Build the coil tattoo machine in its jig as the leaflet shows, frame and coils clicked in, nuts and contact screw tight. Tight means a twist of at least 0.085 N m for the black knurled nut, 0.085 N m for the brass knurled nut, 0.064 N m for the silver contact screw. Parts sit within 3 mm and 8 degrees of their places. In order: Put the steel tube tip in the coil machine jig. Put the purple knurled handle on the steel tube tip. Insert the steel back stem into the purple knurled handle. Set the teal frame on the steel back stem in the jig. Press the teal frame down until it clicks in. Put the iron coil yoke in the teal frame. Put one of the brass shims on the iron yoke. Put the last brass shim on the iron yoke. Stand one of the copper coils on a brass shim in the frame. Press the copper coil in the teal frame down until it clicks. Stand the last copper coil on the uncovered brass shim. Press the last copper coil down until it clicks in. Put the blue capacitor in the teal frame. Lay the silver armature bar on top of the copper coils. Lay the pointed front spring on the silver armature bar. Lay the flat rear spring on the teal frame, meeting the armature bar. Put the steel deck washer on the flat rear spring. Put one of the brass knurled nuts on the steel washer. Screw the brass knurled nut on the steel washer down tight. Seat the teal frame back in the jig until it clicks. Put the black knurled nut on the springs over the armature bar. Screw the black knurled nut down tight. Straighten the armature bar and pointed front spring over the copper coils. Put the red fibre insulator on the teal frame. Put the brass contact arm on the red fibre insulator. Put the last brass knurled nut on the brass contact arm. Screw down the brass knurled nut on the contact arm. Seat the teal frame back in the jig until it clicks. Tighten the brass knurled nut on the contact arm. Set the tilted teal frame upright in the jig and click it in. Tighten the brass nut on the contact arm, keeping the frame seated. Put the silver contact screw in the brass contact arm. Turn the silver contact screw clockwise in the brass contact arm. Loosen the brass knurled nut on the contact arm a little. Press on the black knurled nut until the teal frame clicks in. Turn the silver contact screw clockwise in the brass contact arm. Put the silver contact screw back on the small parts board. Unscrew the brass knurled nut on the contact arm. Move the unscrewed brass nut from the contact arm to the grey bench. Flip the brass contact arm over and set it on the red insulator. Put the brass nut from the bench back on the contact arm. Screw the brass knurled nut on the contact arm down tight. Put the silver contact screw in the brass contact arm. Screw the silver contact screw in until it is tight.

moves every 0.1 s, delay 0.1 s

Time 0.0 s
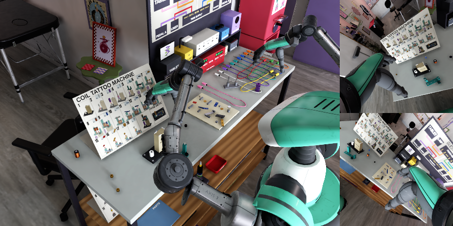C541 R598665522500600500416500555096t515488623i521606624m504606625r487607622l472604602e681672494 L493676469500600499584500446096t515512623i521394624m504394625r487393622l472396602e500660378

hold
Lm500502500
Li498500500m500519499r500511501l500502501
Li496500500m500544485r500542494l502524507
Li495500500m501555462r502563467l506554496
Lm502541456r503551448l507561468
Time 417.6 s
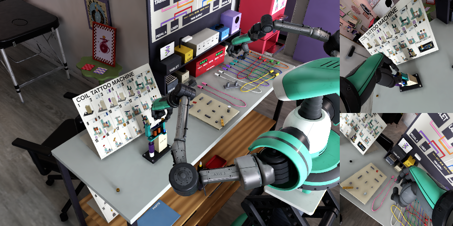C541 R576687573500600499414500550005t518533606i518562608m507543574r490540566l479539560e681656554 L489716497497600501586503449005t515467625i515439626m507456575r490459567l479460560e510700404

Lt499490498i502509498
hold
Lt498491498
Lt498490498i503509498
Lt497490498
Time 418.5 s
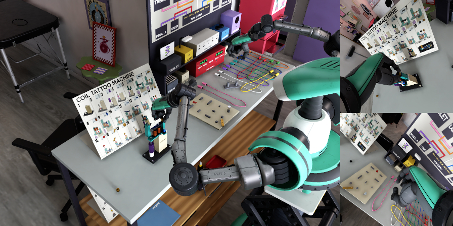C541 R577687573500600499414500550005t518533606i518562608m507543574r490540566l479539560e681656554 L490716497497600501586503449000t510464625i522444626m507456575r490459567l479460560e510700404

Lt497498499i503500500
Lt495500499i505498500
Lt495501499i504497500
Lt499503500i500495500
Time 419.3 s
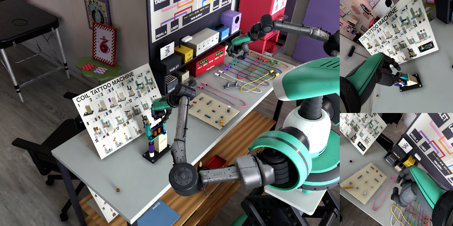C541 R576687573500600499414500550005t518533606i518562608m507543574r490540566l479539560e681656554 L489716497497600501586503449006t509467625i522437626m507456575r490459567l479460560e510700404

Lt503493499i498507499
Lt501489498i501511498
Lt498490498i501511498
hold
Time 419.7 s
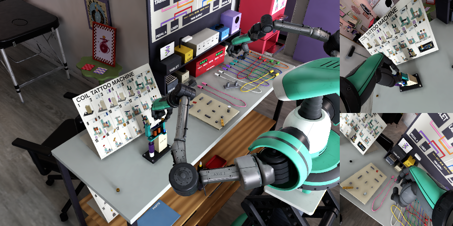C541 R576687573500600499414500550005t518533606i518562608m507543574r490540566l479539560e681656554 L489716497497600501586503449003t516466625i516441625m507456575r490459567l479460560e510700404

Lt498491498i502508498
Lt498490498i503509497
Lt498490498i504509497
Lt498489497i504509497
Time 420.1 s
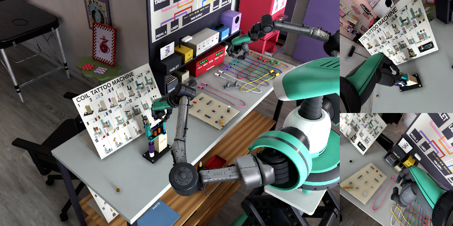C541 R576687573500600499414500550005t518533606i518562608m507543574r490540566l479539560e681656554 L489716497497600501586503449002t514466625i517442626m507456575r490459567l479460560e510700404

Lt498488498i503509498
Li502510498
Lt500488498
Lt496497500i502501500
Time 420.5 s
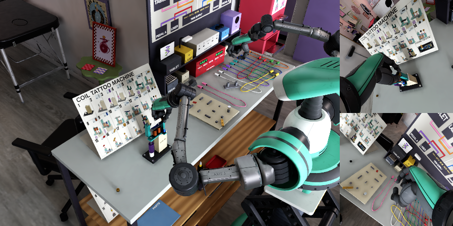C541 R577687573499600499414500550005t518533606i518562608m507543574r490540566l479539560e681656554 L490716497497600501586503449000t509464625i523444626m507456575r490459567l479460560e510700404

Lt495499500i503498500
Lt495500499i505497500
Lt498502499i503496499
Lt503505500i497494500
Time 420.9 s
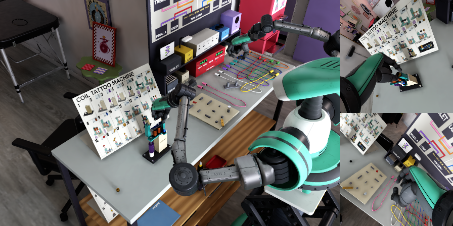C541 R576687573500600499414500550005t518533606i518562608m507543574r490540566l479539560e681656554 L489716497497600501586503449000t503462625i527444626m507456575r490459567l479460560e510700404

Lt509507500i491493500
Lt512506500i488495500
Lt510502500i492499500
Lt505496499i496505499
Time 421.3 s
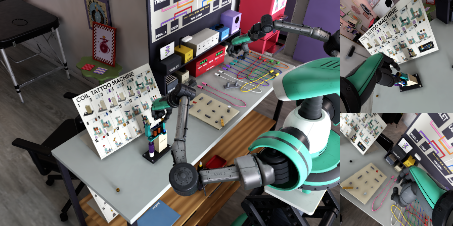C541 R576687573500600499414500550005t518533606i518562608m507543574r490540566l479539560e681656554 L489716497497600501586503449008t513469625i517436626m507456575r490459567l479460560e510700404

Lt502491498i500510498
Lt501489498i501511498
Lt498491498i501509498
Lt498491498i502508498
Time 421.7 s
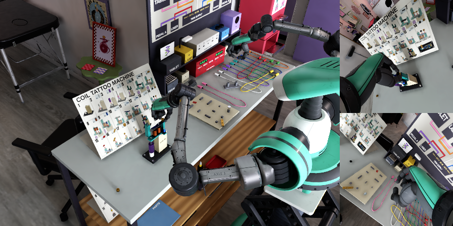C541 R576687573500600499414500550005t518533606i518562608m507543574r490540566l479539560e681656554 L489716497497600501586503449003t516466625i516441625m507456575r490459567l479460560e510700404

Lt498491498i503508498
Lt498490498i504509498
Lt497489498
Li503510497
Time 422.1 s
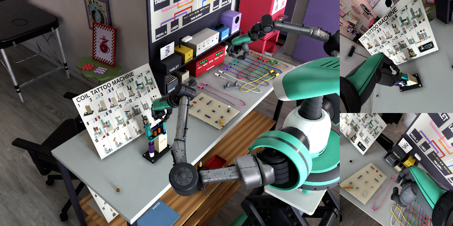C541 R576687573500600499414500550005t518533606i518562608m507543574r490540566l479539560e681656554 L489716497497600501586503449002t512465625i519442626m507456575r490459567l479460560e510700404

Lt498488498i502510497
Li502510497
Lt501488498
Lt497498499i503499500
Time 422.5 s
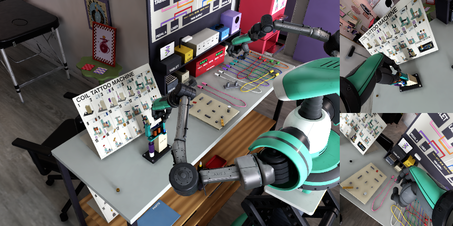C541 R577687573499600499414500550005t518533606i518562608m507543574r490540566l479539560e681656554 L490716497497600501586503449000t507463625i524446626m507456575r490459567l479460560e510700404

Lt495501499i505497500
Li504496500
Lt500504500i499495500
Lt507507500i493493500
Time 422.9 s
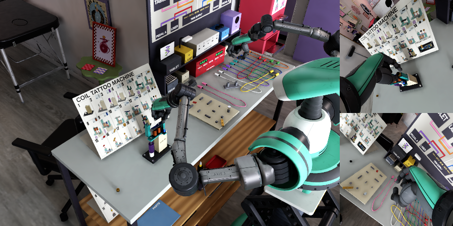C541 R576687573500600499414500550005t518533606i518562608m507543574r490540566l479539560e681656554 L489716497497600501586503449000t502463624i528443626m507456575r490459567l479460560e510700404

Lt512507500i489494500
Lt511503500i490497500
Lt507498500i495502500
L500500500t503492499i499508499
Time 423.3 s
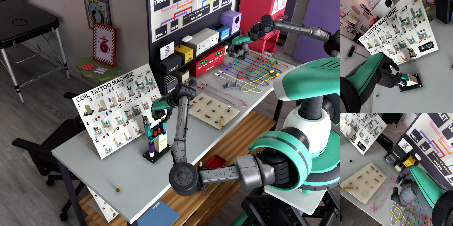C541 R576687573500600499414500550005t518533606i518562608m507543574r490540566l479539560e681656554 L489716497497600501586503449009t513469625i517436626m507456575r490459567l479460560e510700404

Lt501489498i501511498
Lt499490498i501510498
Lt498491498
Lt498491498i502508498
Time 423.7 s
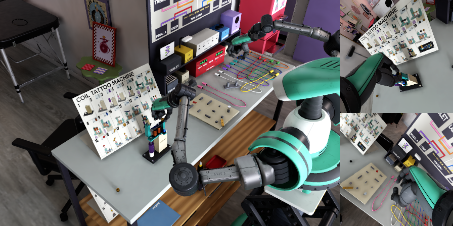C541 R576687573500600499414500550005t518533606i518562608m507543574r490540566l479539560e681656554 L489716497497600501586503449002t515466625i516441626m507456575r490459567l479460560e510700404

Lt498490498i503509498
Lt498490498i504509498
Lt498489497i504509497
Lt498488498i503510497
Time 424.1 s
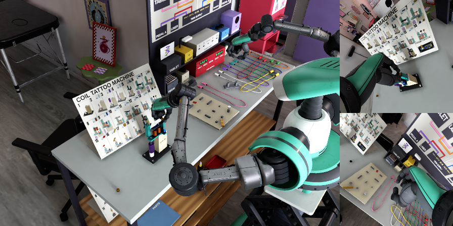C541 R576687573500600499414500550005t518533606i518562608m507543574r490540566l479539560e681656554 L489716497497600501586503449001t512465625i520442626m507456575r490459567l479460560e510700404

Lt499488498
Lt500488498i500509497
Lt497497499i503500500
Lt495499499i504498500
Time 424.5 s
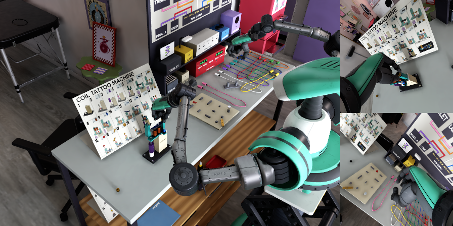C541 R577687573499600499414500550005t518533606i518562608m507543574r490540566l479539560e681656554 L490716497497600501586503449000t507463625i524445626m507456575r490459567l479460560e510700404

Lt495501499i505497500
Lt498503500i501495500
Lt505506500i496494500
Lt510507500i490493500
